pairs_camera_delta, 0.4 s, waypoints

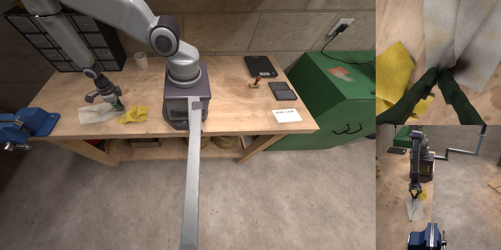R -345 -89 644, 1 51 86, -33 -81 48, 2. Camera 1410, 0 -51 -86

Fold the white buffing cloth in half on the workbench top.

position x=+3 y=+6 z=-7 rotation rx=+0.0 ry=-0.5 rz=-0.1 grip=+14
